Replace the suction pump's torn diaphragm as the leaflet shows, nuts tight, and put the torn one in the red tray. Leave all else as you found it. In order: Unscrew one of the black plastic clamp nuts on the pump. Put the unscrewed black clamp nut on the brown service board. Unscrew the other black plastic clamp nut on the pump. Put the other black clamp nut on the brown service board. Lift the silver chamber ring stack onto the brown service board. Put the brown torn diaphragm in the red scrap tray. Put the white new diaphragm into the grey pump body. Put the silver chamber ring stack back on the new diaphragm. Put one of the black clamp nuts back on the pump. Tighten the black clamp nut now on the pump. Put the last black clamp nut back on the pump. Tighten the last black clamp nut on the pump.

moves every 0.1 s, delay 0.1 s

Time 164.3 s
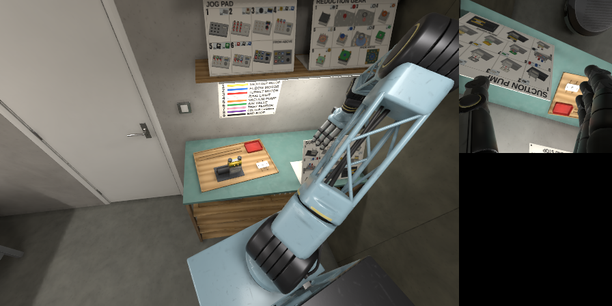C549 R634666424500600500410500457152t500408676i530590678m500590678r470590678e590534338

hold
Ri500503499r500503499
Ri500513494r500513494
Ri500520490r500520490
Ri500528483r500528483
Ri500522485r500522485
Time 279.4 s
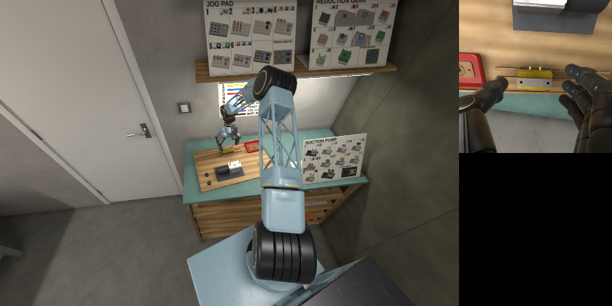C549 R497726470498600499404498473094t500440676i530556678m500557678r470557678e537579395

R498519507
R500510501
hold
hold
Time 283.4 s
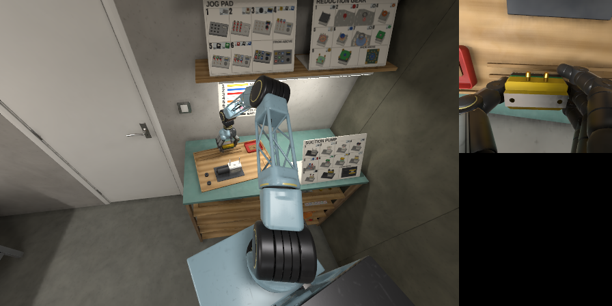C549 R495734475498600500404498473079t500448676i530543678m500551678r470544678e535587398

R509454470
R512465459
R514475452
R516487447
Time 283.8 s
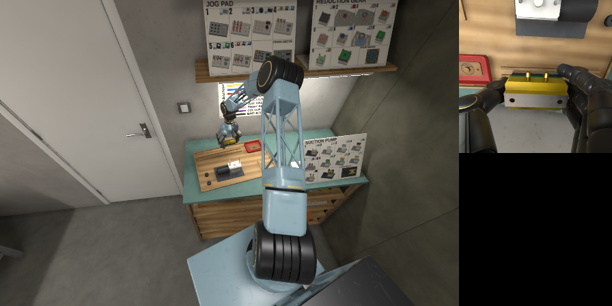C549 R498716465498600501404499473079t500448676i530543678m500551678r470544678e539567389

R516494446
R515501449
R513504456499499500500
R509509469
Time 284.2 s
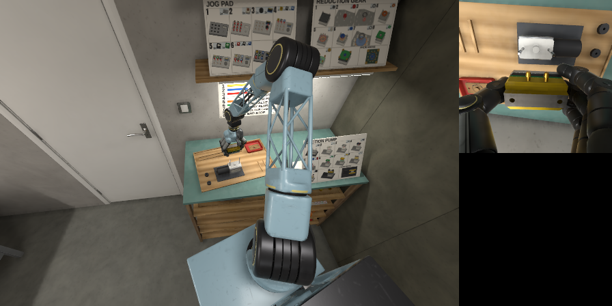C549 R504713444498600501404498473079t500448676i530543678m500551678r470544678e542553381

R505512483
R502509494
hold
hold
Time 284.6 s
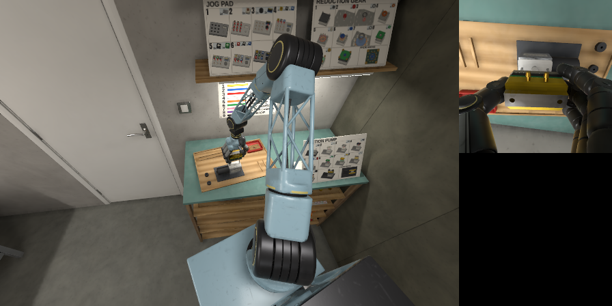C549 R507717435498600500404498472079t500448676i530543678m500551678r470544678e542552379

R500498499
hold
hold
R500500500
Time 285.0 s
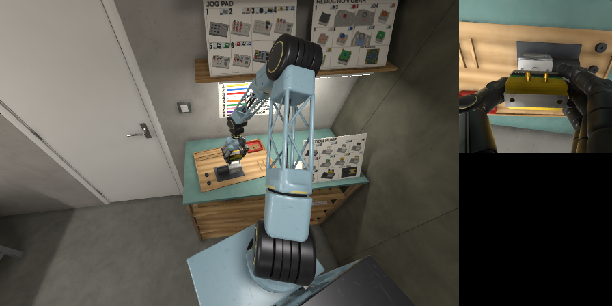C549 R507717435498600500404498472079t500448676i530543678m500551678r470544678e542552379

R500502500
R500503500
R500502499
R500501499
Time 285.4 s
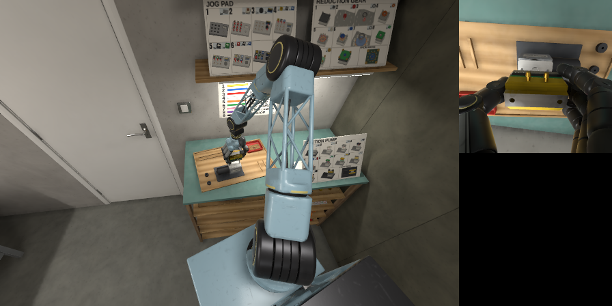C549 R507718435498600500404498472079t500448676i530543678m500551678r470544678e542553380

hold
R500501500
R500502500
R500503500
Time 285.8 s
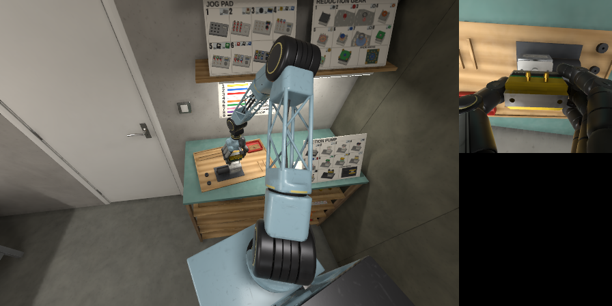C549 R507719435498600500404498472079t500448676i530543678m500551678r470544678e541553380

R500504500
R501504500
R501505499
R500505500
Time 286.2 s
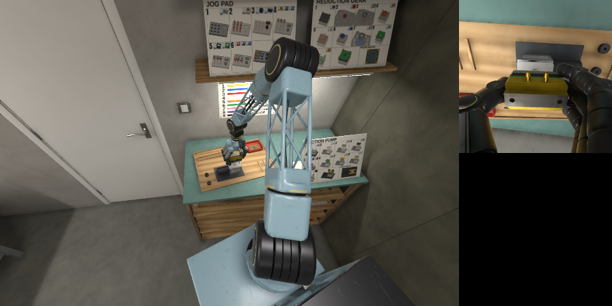C549 R507721435498600500404498472079t500448676i530543678m500551678r470544678e541555381

R499505500
R499504500
R500504500
R500505500
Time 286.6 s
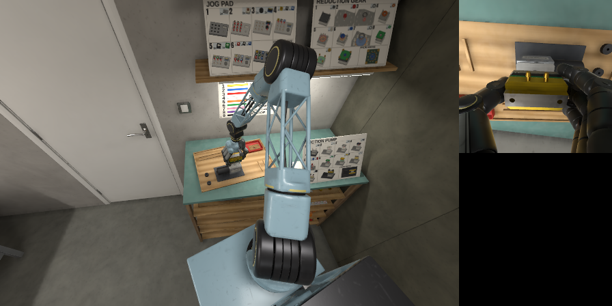C549 R507723435498600500404498472079t500448676i530543678m500551678r470544678e541556382

R500505500
R500504500
hold
hold
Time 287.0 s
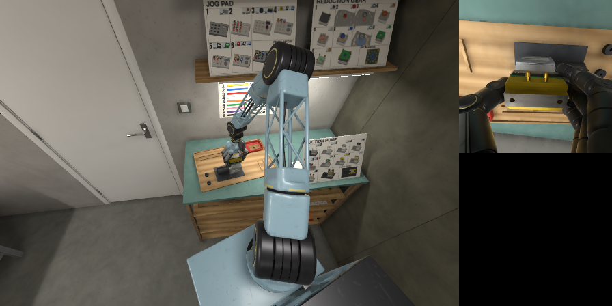C549 R507726435498600500404498472079t500448676i530543678m500551678r470544678e540558384

hold
R500500499
R500502499
R500504499
R500505500
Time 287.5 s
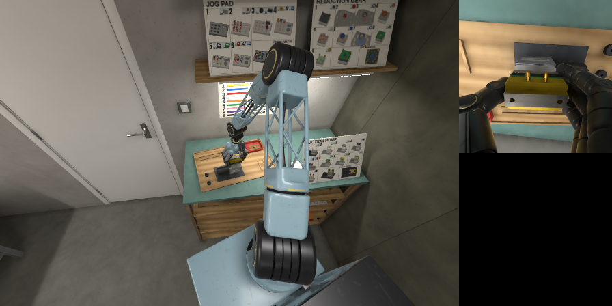C549 R507727435498600500404498472079t500448676i530543678m500551678r470544678e540558384

R500505500
R500504500
R500503500
R500502500
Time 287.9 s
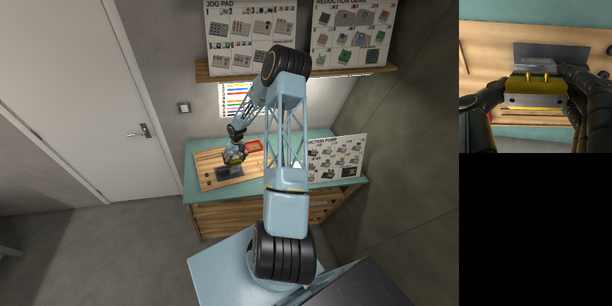C549 R507729435498600500404498472079t500448676i530543678m500551678r470544678e539560385

hold
hold
hold
R500504499
R500509499
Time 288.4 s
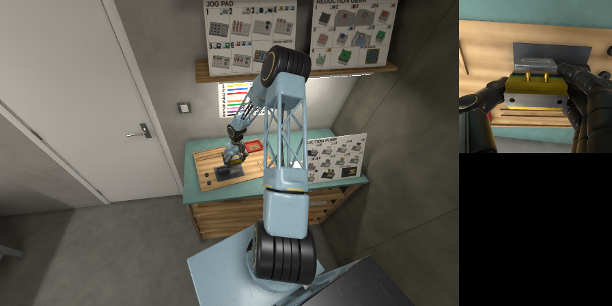C549 R507730435498600500404498472079t500448676i530543678m500551678r470544678e539561385

R500511500
R500508501
R501504500
R501501499
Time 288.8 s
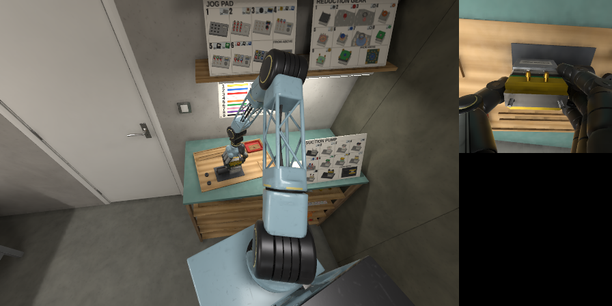C549 R507734435498600500404498472079t500448676i530543678m500551678r470544678e538563387

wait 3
R500501500t500506500i500497500m500496500r500496500
Rt500500501i500499500m500499500r500499500
Rt500499500i500501500m500501500r500501500
Rr500501500
Rt500500499i500501500m500501500r500501500
Rt500499500i500502500m500502500r500502500
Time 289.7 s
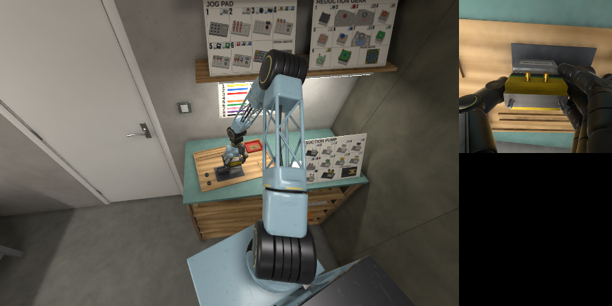C549 R507734435498600500404498472083t500446676i530545678m500552678r470546678e538564387

Rt500495500i500506500m500506500r500506500
Rt500491500i500514500m500508500r500513500
Rt500494500i500512500m500506500r500511500
Rt500498500i500507500m500502500r500506500
Ri500501500m500499500r500501500
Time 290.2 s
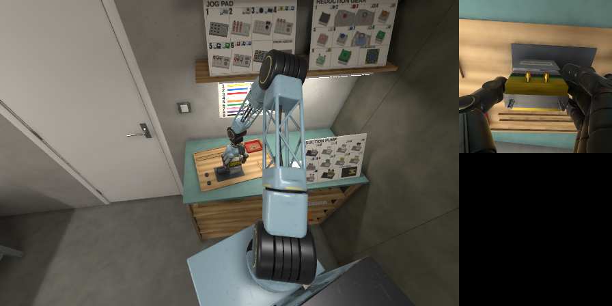C549 R507734435498600500404498472096t500440676i530556678m500559678r470556678e538564388

Rm500498500
R500496500
R500489500
R500479500
R500470499
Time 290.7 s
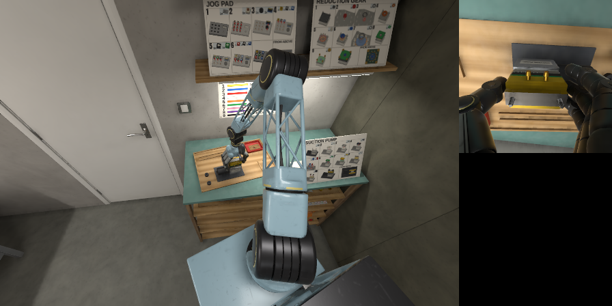C549 R507733435498600500404498472094t500440676i530557678m500558678r470557678e539563387

R500463500
R499462500
R500467500
R500476500
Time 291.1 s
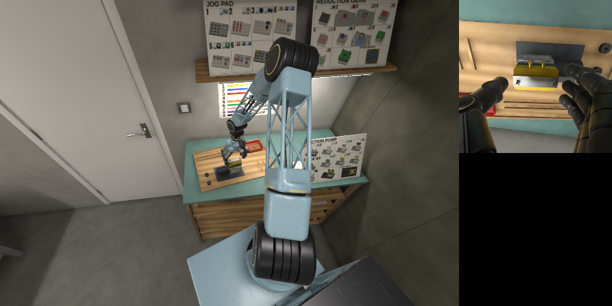C549 R507719435498600500404498472094t500440676i530557678m500558678r470557678e541553380

R500486500
R499494500
hold
hold
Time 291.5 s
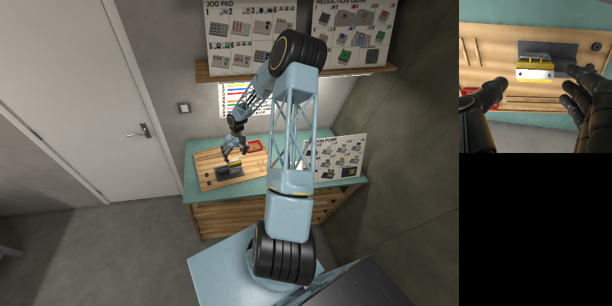C549 R507712435498600500404498472094t500440676i530557678m500558678r470557678e542549377

hold
Rt500498501i500504500m500501501r500503500
Rt500490503i500521500m500509502r500515500
Rt500479503i500541495m500521502r500541495
Rt500475501i500550487m500528500r500557483
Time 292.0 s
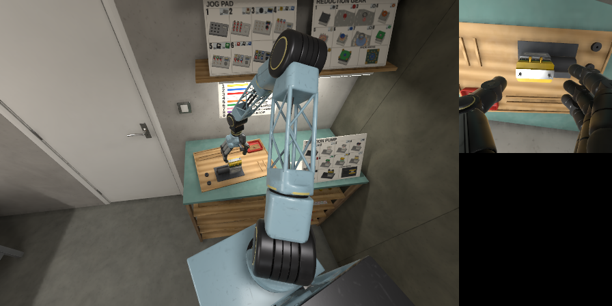C549 R507712435498600500404498472100t500438677i530563679m500560679r470562678e543549377

Rt500478499i500541483m500523498r500549480
Rt500487498i500526485r500528483
Rt500492498i500516488r500512491
Rt500496498r500503497
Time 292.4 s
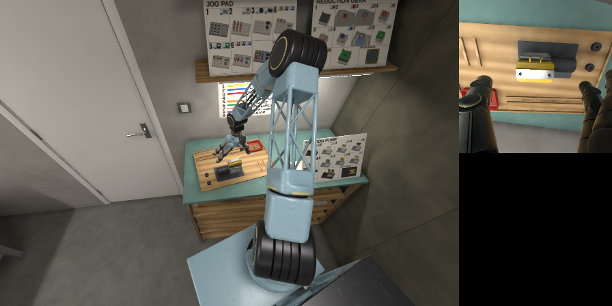C549 R507712435498600500404498472152t500412678i530616664m500589679r470622660e543549377

Rr500504496
R498500499500499500500t500502499m500497500r500502498
R495500499500498500500t500506500m500494500
R491500498500496500500t500509500m500491500
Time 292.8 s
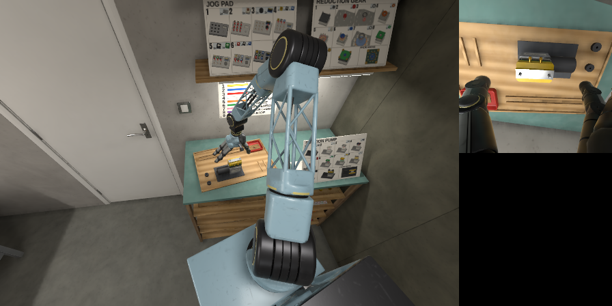C549 R506712435498600500404498471152t500410676i530625657m500588679r470622660e542549377

R487500497500492500500t500510499m500490499
R482500496500488500500t500509499m500490499
R478500495500483499500t500508499m500490499
R474500495500480499500t500507500m500490500e495504504
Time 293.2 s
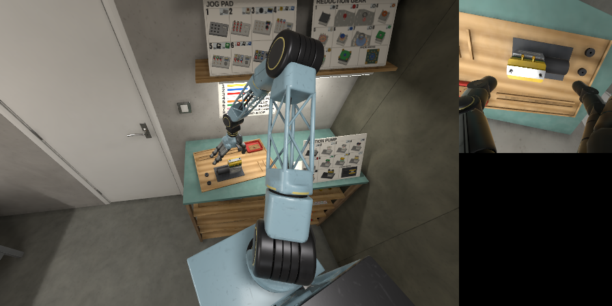C549 R501712433498600500409498460130t500422676i530625657m500575678r470622660e541549377

R472500494500479500500t500507500m500490500e495505505
R472500493500478500500t500507500m500489500e495505505
R471500493500477500500t500507500m500489500e492505504
R470500493500477500500t500508500m500488500
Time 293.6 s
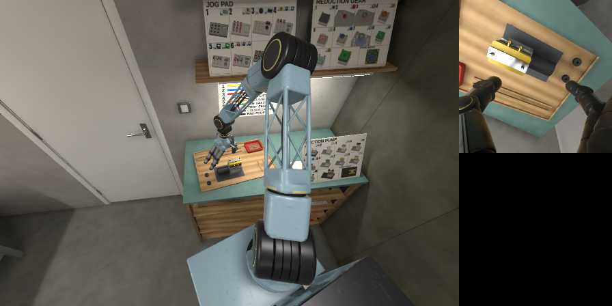C549 R489713431499600499425499434109t500430676i530625657m500562678r470622660e538551379

R471500494500477500500t500508500m500488500
R471501494500477500500t500509500m500488500
R471503494500478500500t500509500m500489500
R471505494500478500500t500509500m500489500
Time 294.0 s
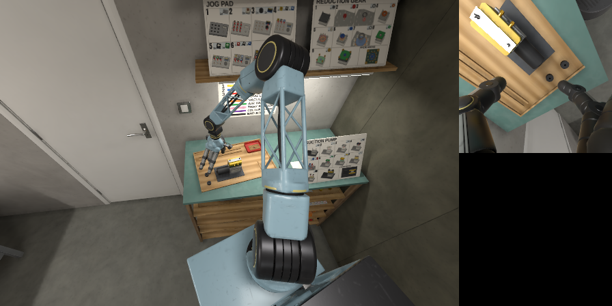C549 R478713429500600499450499413087t500438676i530625657m500548678r470622660e534554381

R472508494500477500500t500509500m500488500
R475512494500477501500t500509500m500488500
R477517495500478501500t500509500m500488500
R480520495501478500500t500510500m500495500
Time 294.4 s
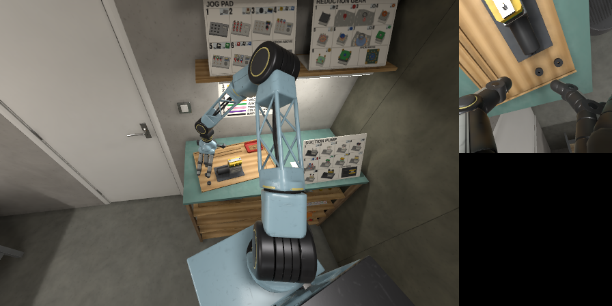C549 R468716427500600499477499403066t500447676i530625657m500536678r470622660e531559385

R483523496501477500500t500511500m500495500
R487526497501477500500t500512500m500498500
R492528498500478501500t500512500
R495528498500482501500t500504500m500499500
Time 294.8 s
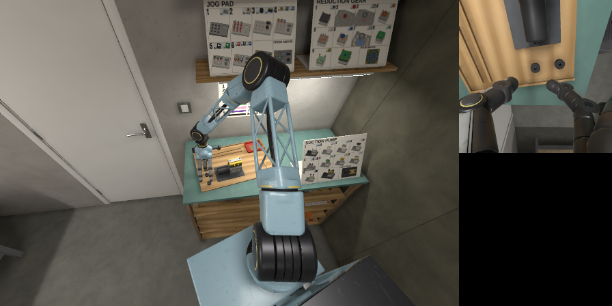C549 R460726425500600500513500401046t500460676i530625657m500529678r470622660e527567390

R497526499500488500500t500503499i500498502m500494499r500502498
R498522499501494500500t500502499i500500501m500499500r500503497
R500519500t500506499m500501500
R501515500t500505500
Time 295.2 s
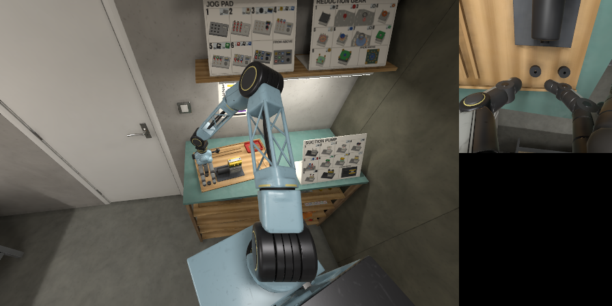C549 R459736425500600500528500404038t500465676i530625657m500526678r470621660e525576394

R501511500
R500506500t500502500m500494499r500503498
Rm500500501r500504497
Ri500502498m500501500
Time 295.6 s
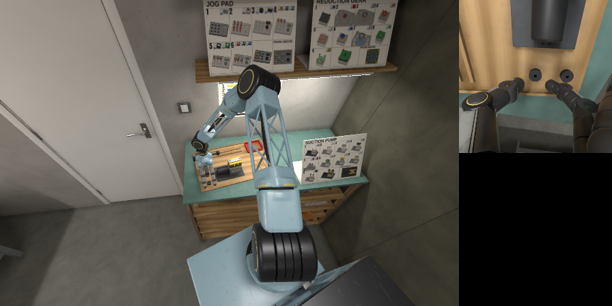C549 R460740425500600500527500404035t500469676i530623658m500527678r470621660e523579395

hold
hold
R500506500
R500512500e501512505
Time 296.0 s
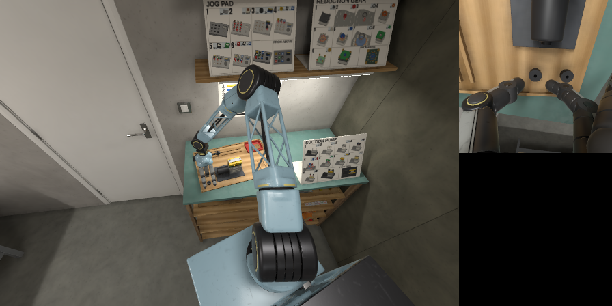C549 R460740425500600500527500404036t500469676i530623659m500528678r470623658e523579395

R500519500e499516506
R500520500e496514505
R500517500e494512504
R500512499e496508503
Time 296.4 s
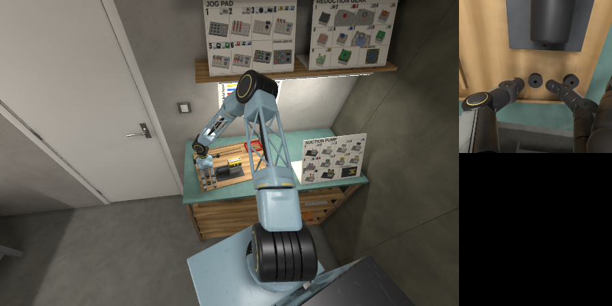C549 R459748425500600500527500404036t500469676i530623659m500528678r470623658e522584397

Re498504501
hold
R500500500
hold
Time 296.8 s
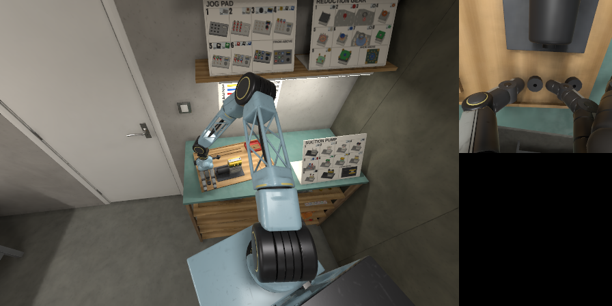C549 R459750425500600500527500404036t500469676i530623659m500528678r470623658e521586398

hold
Rt500503500i500502498m500497500
Rt500504500m500496500
Rt500504500m500496500
Rt500504500m500496500
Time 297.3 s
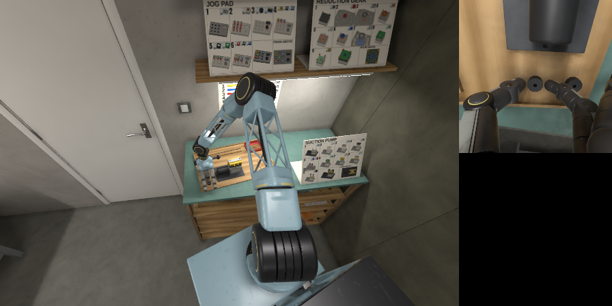C549 R460750425500600500527500404030t500472676i530622659m500525678r470623658e521586398

Rt500504500m500496500
Rt500504500m500496500
Rt500504500m500496500
Rt500502499i500502498m500495498r500501499
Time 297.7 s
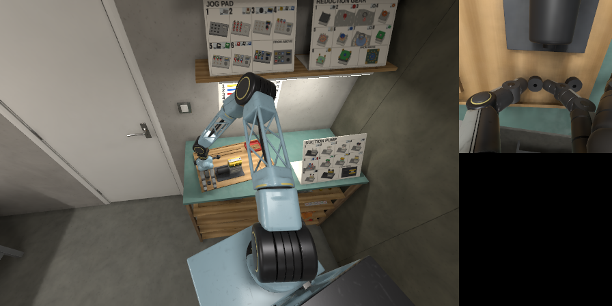C549 R460750425500600500527500404024t500475676i530622659m500522678r470623658e521586398

Rt500506498i500498501m500489496r500497502
R500500500t500509497i500494505m500484494r500493506
R500496500i500492506r500491507
R500488500t500511497i500494505r500493505
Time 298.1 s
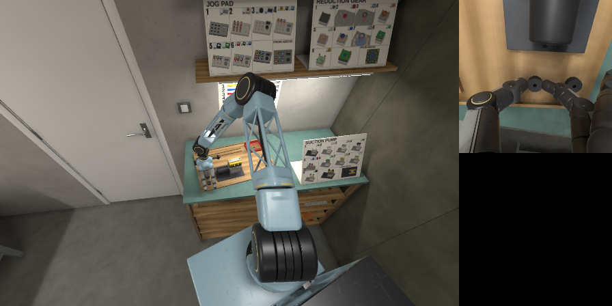C549 R460750425500600500527500404021t500476676i530615665m500520677r470617664e521586398

R500477500i500496503r500494504
R500464500i500498501r500493505
R501455500500497500500m500485495r500492505
R503449501499493500500
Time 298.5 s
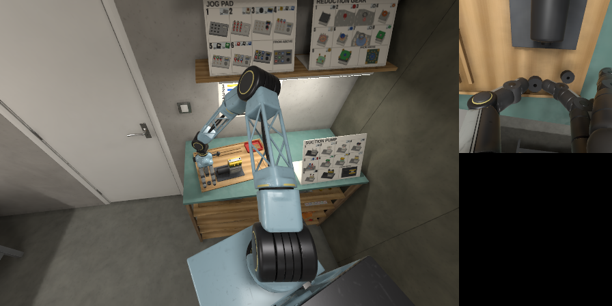C549 R460739425500600501527501404021t500476676i530609670m500520677r470609670e523580395

R510449502499489500500i500496502r500499501
R520451505499486500500i500494503r500498501
R531459506499483500500
R541469509499482500500i500494503r500499500
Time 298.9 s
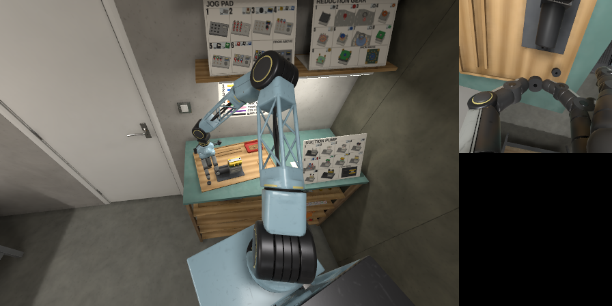C549 R465719426500600501543501410021t500477676i530604672m500521678r470604673e533567389

R548482510499482500500i500494503r500499500
R553491512500482500500i500494503r500498501e549499492
R552498511500482500500i500495502r500496502
R550500510500483500500
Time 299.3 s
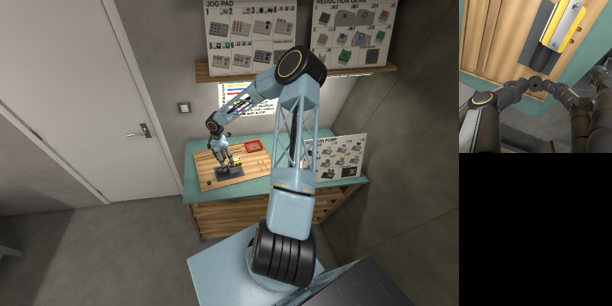C549 R481712429500600500562500421021t500477676i530598675m500521678r470602673e551562385

R540504508500487500500
R526509505500492500500i500499500r500497501
R513510503499496500500
R505506501
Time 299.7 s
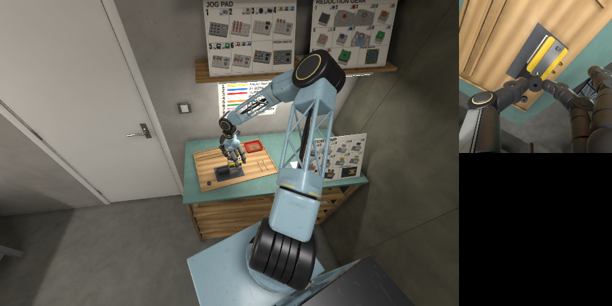C549 R498715432499600500576501435021t500477676i530594676m500521678r470598675e565564382

R501501500500499499500r500497501
hold
hold
hold
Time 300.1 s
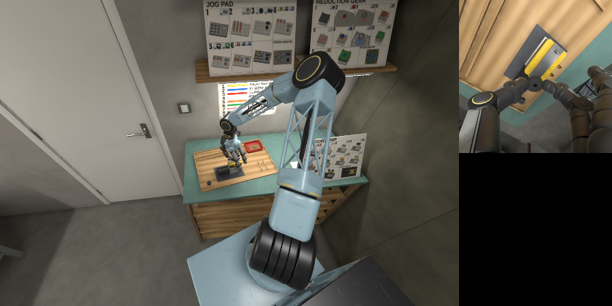C549 R499716433500600500577500436021t500477676i530594676m500521678r470595676e566566383

R500502500
R500504500
R500504500
R501503500
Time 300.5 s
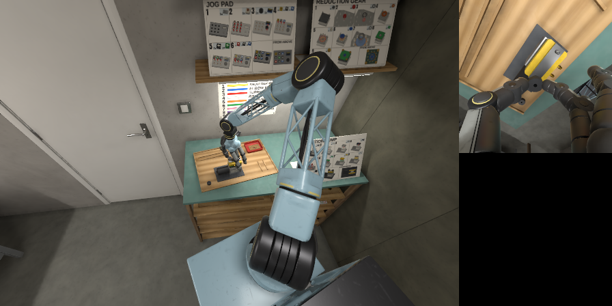C549 R499717433500600500577500436021t500477676i530594676m500521678r470594676e565566383

R501503500
R500503500
R500503500
R500504500
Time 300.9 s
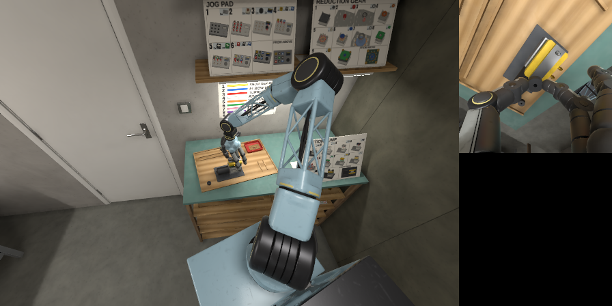C549 R499718433500600500577500436021t500477676i530594676m500521678r470594676e565567384

R500505499
R500505500
R500503500
R500501500
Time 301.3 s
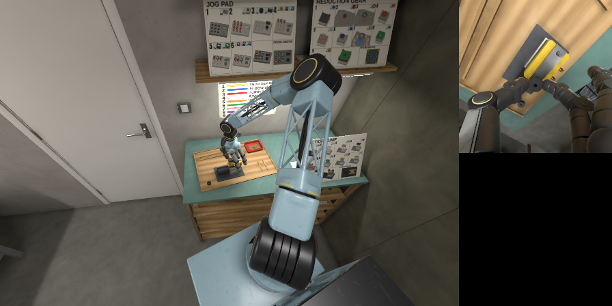C549 R499720433500600500577500436021t500477676i530594676m500521678r470594676e565568384

hold
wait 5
R500499500500508500500
R500499500500518500500
R500500500500530500500
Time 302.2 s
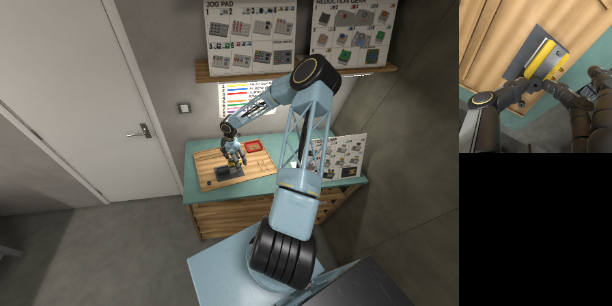C549 R499720433500600500577500436021t500477676i530594676m500521678r470594676e564568385

R500500500501538500500
R500500500501545500500
R500500500500548500500
R500500500500550500500
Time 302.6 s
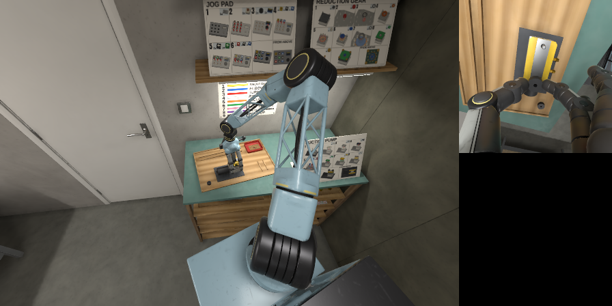C549 R499720433500600500542500409021t500477676i530594676m500521678r470594676e557563384

R500500500500551500500
R500499500500552499500
R500500500500553499500
R499500500500554500500
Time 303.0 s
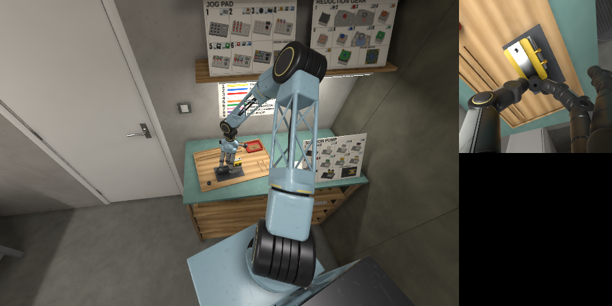C549 R499720433500600500464500407021t500477676i530594676m500521678r470594676e547558383

R499500500500555500500e474491496
R500500500500556500500
R500500500500558499500
R500500500500559499500
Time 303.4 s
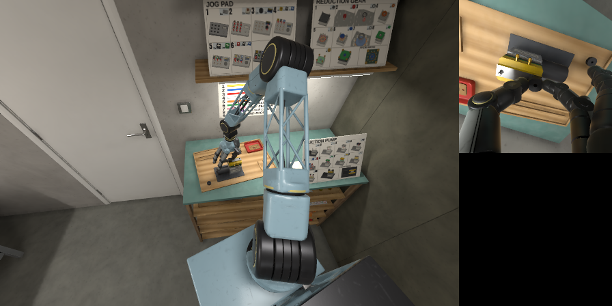C549 R499720433500600500413500450021t500477676i530594676m500521678r470594676e536554381

R499500500500560499500
R499500500500560500500
R500500500500560500500
R500500500500559499500
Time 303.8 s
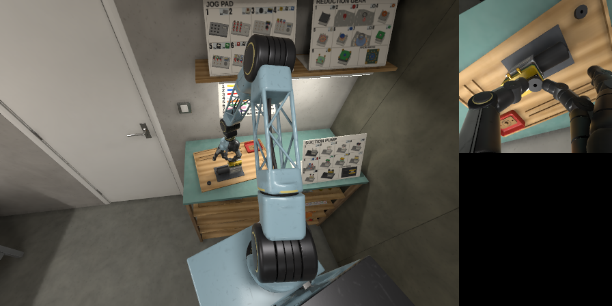C549 R499720433500600500409500540021t500476676i530594676m500521678r470594676e523551379

R500500500500559499500
R500500500501560499500
R500500500501560500500
R500500500500560500500
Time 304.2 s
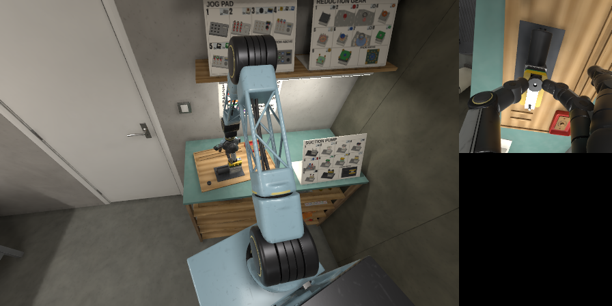C549 R499720433500600500469500595021t500476676i530594676m500520678r470594676e511550377

R500500500500559500500
R500500500500559499500
R500500500500559499500
R500500500500560499500
